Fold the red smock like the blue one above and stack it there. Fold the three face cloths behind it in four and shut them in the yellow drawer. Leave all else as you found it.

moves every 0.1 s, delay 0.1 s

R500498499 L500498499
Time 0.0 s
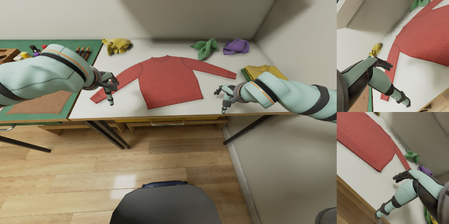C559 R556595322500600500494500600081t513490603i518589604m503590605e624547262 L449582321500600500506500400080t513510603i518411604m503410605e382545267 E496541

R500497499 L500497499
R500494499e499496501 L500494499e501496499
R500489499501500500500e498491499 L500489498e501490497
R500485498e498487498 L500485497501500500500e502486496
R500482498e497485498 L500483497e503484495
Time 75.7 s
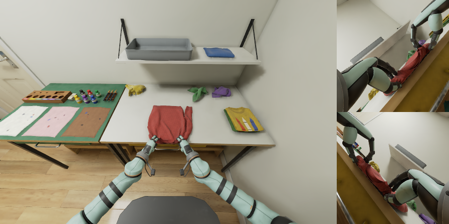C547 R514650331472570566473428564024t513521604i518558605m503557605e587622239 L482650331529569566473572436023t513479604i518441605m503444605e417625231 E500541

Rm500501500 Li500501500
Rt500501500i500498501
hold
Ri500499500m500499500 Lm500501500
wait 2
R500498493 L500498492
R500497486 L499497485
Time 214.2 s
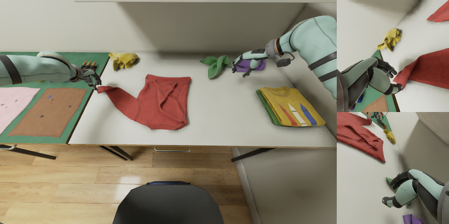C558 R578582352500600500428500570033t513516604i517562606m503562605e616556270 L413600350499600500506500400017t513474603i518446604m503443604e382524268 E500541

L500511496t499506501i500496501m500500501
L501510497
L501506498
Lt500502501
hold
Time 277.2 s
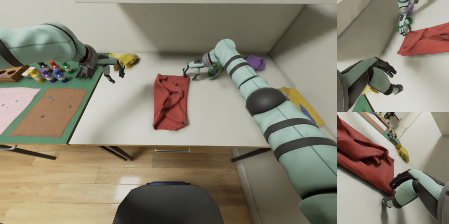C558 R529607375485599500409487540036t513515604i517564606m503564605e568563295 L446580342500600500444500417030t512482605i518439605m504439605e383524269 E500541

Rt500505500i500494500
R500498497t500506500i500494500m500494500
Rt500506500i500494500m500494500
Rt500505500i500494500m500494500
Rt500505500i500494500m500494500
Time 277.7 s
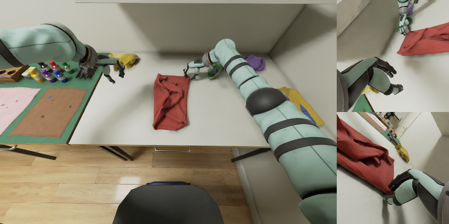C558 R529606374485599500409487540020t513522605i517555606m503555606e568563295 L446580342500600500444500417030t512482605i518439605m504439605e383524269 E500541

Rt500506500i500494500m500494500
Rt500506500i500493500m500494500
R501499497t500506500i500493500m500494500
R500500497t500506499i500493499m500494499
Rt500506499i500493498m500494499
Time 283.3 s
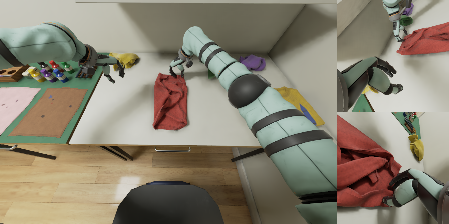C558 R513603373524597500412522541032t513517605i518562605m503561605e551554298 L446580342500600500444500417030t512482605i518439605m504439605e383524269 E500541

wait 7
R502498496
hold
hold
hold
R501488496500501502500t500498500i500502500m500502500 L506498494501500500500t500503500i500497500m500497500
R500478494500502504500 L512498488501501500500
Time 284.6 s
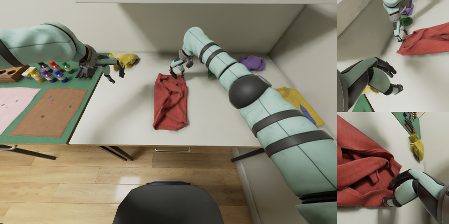C558 R513603373524597500412522541032t513517605i518562605m503561605e552555298 L446580342500600500444500417030t512482605i518439605m504439605e383524269 E500541

R501474490501503506500m500502500 L516498484502502501500i500498500
R503474486501505508500 L518498482
R505477479501506508500 L520499481502501500500
R507480473502507506500e541506493 L520501480502501500500
R509483467502508506500 L520502478502501500500
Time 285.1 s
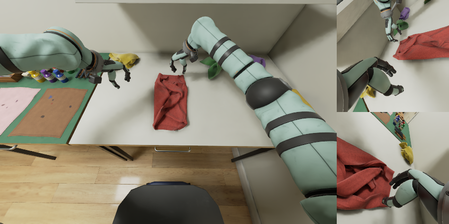C558 R513590367513599501413511548035t513516605i518564605m503564605e567557297 L454580334500600504442503418036t512485605i518436605m504436605e383523269 E500541

R510486463501509506500 L520501478502501500500
R509488462501508506500 L520501479
R509490463501508506500 L520502479501501500500
R508493463501508505500 L520502479502501500500
R506496463501507504500 L519502479502501500500
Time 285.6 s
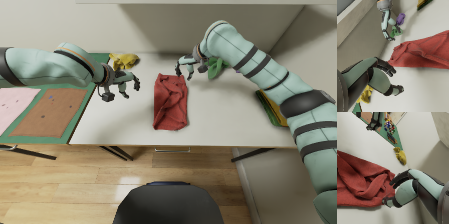C558 R517584349503600505421500562035t513516605i518564605m503564605e590560290 L465582323499600507441505419036t512485605i518436605m504436605e385523271 E500541

R504501462501506502500 L518503479502501500500
R502505462501505501500 L519504479
R500508462500505501500 L518506480501501500500
R500510463500505501500 L517508481
R500511463501505500500 L517510481501500500500
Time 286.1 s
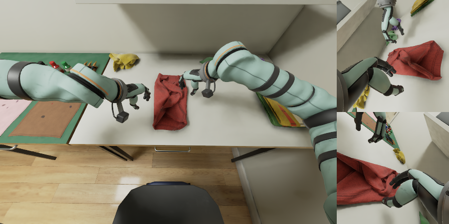C558 R519586326500600508430494571035t513516605i518564605m503564605e603561281 L476585311499599511440508421036t512485605i518436605m504436605e391525279 E500541

R500511462501505500500 L517511481e516505516
R499509464501505501500 L516511482
R499508467501505500500 L515511483501500500500
R500508471501504500500 L512510485
R500506476501503500500 L509507488
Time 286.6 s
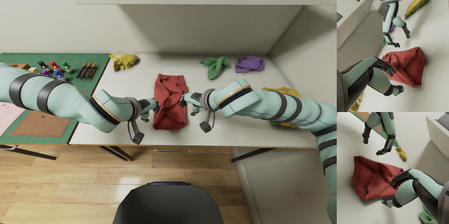C558 R518592309500599511437491577035t513516605i518564605m503564605e606564278 L484591303499599512440509421036t512485605i518436605m504436605e399528286 E500541

R499502486 L506503493
R499500495 L502500497
hold
hold
hold
hold
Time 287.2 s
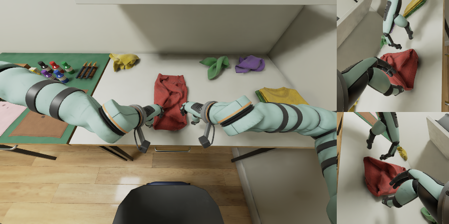C558 R518594303500599512439491579035t513516605i518564605m503564605e606565278 L487594300499599512440509421036t512485605i518436605m504436605e402530288 E500541

R499499500
R498499501
hold
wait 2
R499503499 L500504499
R498509498 L500509499
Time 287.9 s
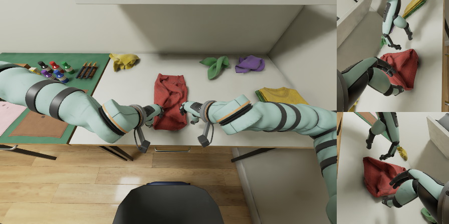C558 R518594303500599512439491579035t513516605i518564605m503564605e605566278 L487594300499599512440509421036t512485605i518436605m504436605e402531289 E500541

R498512497 L500512500
R498513498 L500514500
R498514498 L500514500
R497514497 L500514500
R497512497 L500512500
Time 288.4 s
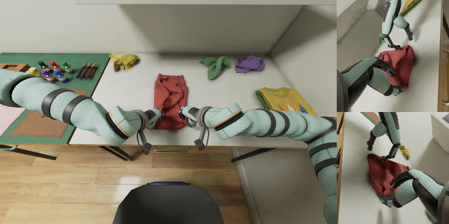C558 R517601303500599512439491579035t513516605i518564605m503564605e605571276 L487601300499599512440509421036t512485605i518436605m504436605e403537290 E500541

R498509498 L500510499
R499505498 L500505499
hold
L500499499
hold
hold
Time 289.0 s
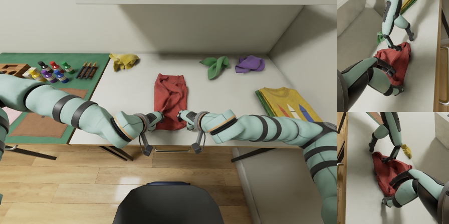C558 R516606302500599512439491579035t513516605i518564605m503564605e604575275 L487606301499599512440509421036t512485605i518436605m504436605e403541290 E500541

hold
R500499499 L500499499
L500500499
R500500499 L500501499
L500502499
R500500499 L500502499
R500501499 L500501499
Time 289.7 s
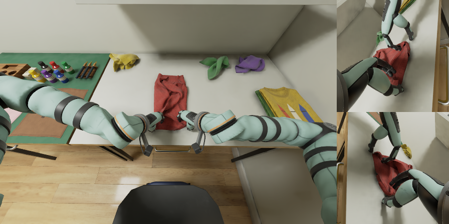C558 R516607302500599512439491579035t513516605i518564605m503564605e604576275 L487607301499599512440509421036t512485605i518436605m504436605e403542290 E500541

L500502500t501500500
R499500500
Lt501500500
hold
Lt501500500
Rt500506500i500495500m500495500 L500501499t501495500i500505500m500505500
hold
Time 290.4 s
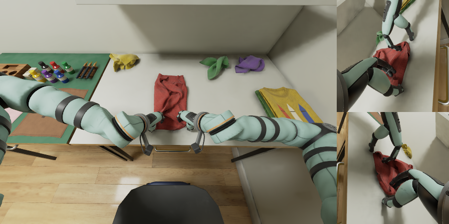C558 R516607302500599512439491579036t512515605i518564605m503564605e604576275 L487607301499599512440509421036t512485604i518436605m504436605e403542291 E500541

Rm500495500 Li500505500m500505500
Rt500506500i500495500m500495500 Lt501495500i500505500m500505500
Rt500505500i500495500m500495500 Li500505500m500505500
Rt500505500i500495500m500495500 Lt501495500i500505500m500505500
Rt500505500i500495500m500495500 L500500500t501494500i500506500m500505500
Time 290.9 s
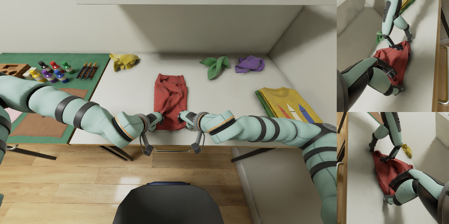C558 R516607302500599512439491579022t512523605i518557605m503556605e604576275 L487607301499599512440509421028t512484605i518444605m504443605e403542291 E500541

R500500499t500505500i500494500m500495500 Li500506500m500505500
R500501499t500506500i500494500m500495500 L500501499t500494500i500506500m500506500
Rt500506500i499493500m500494500 Lt500494500i500506500m500506500
R501501499t500506500i499493500m500494500 Lt500494500i500506500m500506500
Rt500506499i500492499m500494499 Lt501493500i500506500m500506500
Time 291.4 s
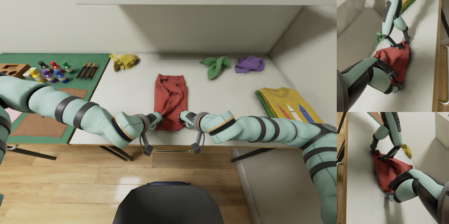C558 R516607302500599512439490579008t513530605i518552606m503550606e604576275 L487607301499599512440509421015t512478605i518452606m504450606e403542291 E500541

R501502500t500506499i500494499m500494499 Lt501493500i500507499m500506499
Rt500507499i500497498m500493499 Lt500493499i500507498m500502499
Lt500493499
Rt501510497i499490497m501496498 Lt500494500
R501501499t503526487i498479492m501490494 Lt500494500
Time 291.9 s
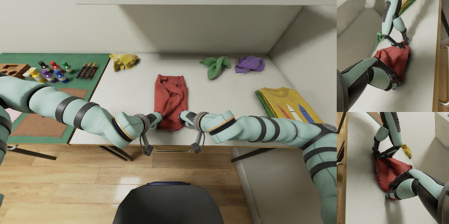C558 R516607303500599513439490579002t513533606i518549606m503545607e604576275 L487607301500599512440510421002t513471605i518459605m504453605e403543291 E500541

Rt506539476i497470485m501485491 L500501500t500493499
Rt507543471i497468482m501483490 Lt501489497i498505498m500503499
R500501499 Lt503473488i497516492m500509496
Lt506461476i496526485m500514493
Rt507543470 Lt507458471i496529482m501515492
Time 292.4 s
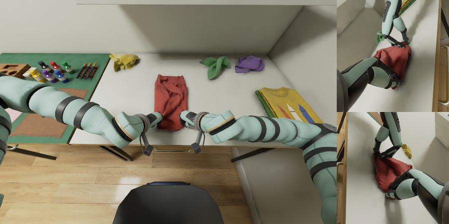C558 R516607303500599512439490579000t513532606i518545606m504546606e604576275 L487607301499599512440509421000t512468605i518458605m504454605e403543291 E500541

Lm500514492
Lt508459472
R501500499 Li496527482m501514492
hold
R500501499 L500501499
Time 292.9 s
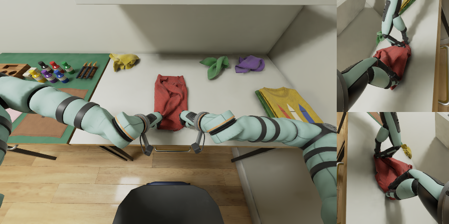C558 R516607302500599512439490579000t513533605i518545606m504546606e604576275 L487607301499599512440509421000t510466604i518461605m502455604e403543290 E500541

hold
hold
hold
hold
L499501499
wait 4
R500494501 L499494501
R501486502 L499487503
R501481504 L499481504
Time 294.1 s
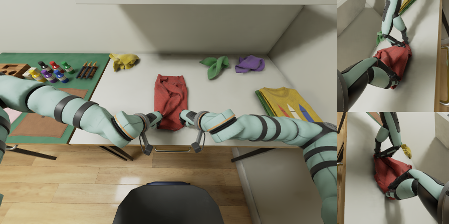C558 R516605303500599512439491579000t513533605i518545606m504546606e604575275 L487606301499599512440509421000t510465604i518461604m501455604e403542290 E500541

R500478506m501482490 L499477506m503515492
R500477508499500500500 L499476509
R501477511 L499477512499500500500i497520485
R501477513499500500500 L499477514498500500500t511465475m502519490
R501478515498501500500t507544471 L499477515498500500500
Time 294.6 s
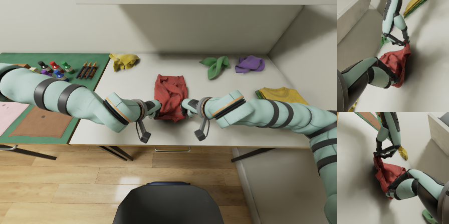C558 R517594308500599511439492579000t513532605i518545606m503546606e604567279 L486594307499599511440508421000t508461602i517467602m503451607e401533288 E500541

R501479516498501500500 L500479516
R500480516i497470482 L500480517499500499500
R500482517499500500500t507544470 L499481518498500499500
R500484519498500500500 L499483520498500500500
R501486521498500500500 L500485522498500500500
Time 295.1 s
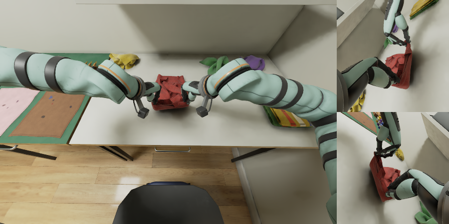C558 R517583318500600506440495580000t513532605i518544606m503545606e602557283 L486583318500600507440506420000t507461602i517467602m503451607e400524285 E500541

R501488522498500500500 L500487523498500500500e504493501
R500489523498500500500 L499488523498500500500
R500489523498500500500 L499489523498500500500
R500490522498500500500 L500490523498500500500
R500491520498500500500 L500490521498500500500
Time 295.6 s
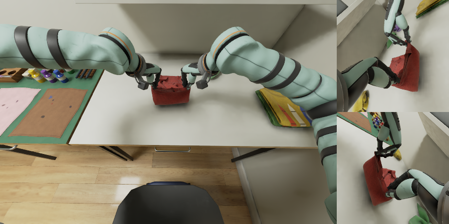C558 R517577330500600502439499580000t513532605i518544606m503545606e599554286 L486577330500600503440502420000t507461602i517467602m503451607e402521286 E500541

R500492518499500500500 L499491518498500500500
R500493514499500500500 L499493514
R500495507 L500496507
R500498501 L500498501
hold
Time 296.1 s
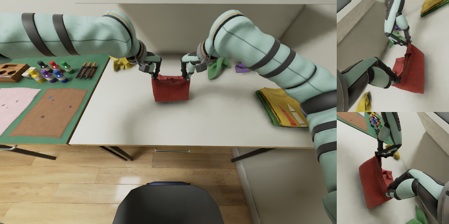C558 R517575338500600499439501579000t513532605i518544606m503545606e595552288 L486574338500600500440500420000t507461602i517467602m503451607e405521287 E500541

hold
hold
hold
R500500505 L499500505499500500500
R500501511 L500501511
R501502515499500500500 L500501515499500500500
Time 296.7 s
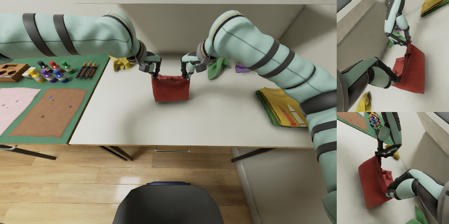C558 R517575339500600499439500579000t513532605i518544606m503545606e594553289 L486575339500600500440500420000t507461602i517467602m503451607e405522288 E500541

R501502517498500500500 L500501518498500500500
R500502518 L500502519498500500500
R500502520499500499500 L500502520498500500500
R500503520499500499500 L500503520
R501504519499500500500 L500505520499500500500
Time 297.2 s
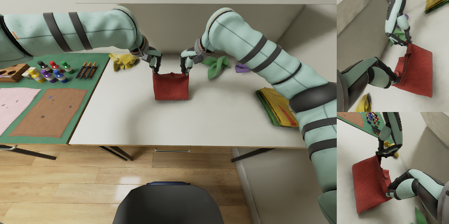C558 R517577349500600496439504579000t513532605i518544606m503545606e589553291 L486576349500600495440496420000t507461602i517467602m503451607e411525291 E500541

R501506518499500500500 L499506520498500500500
R500508518499501500500 L499508519
R500510518498501500500 L500510517499500500500
R500510517 L500511517498500500500i497518487
R501511516499500500500 L500511517
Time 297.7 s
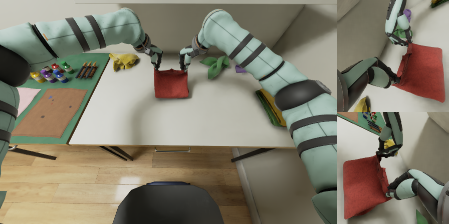C558 R517582360500600491440507579000t513532605i518544606m503545606e581555294 L487581360500600491439493421000t508460602i517468601m503450607e418531295 E500541

R501511516499500500500 L500511517499500500500
R501512515499500499500 L500512516499500500500
R501513515499500499500 L500513515499500500500
R500514514499500500500 L500514514499499500500
R500514512499500500500 L500515513499499500500t511466476
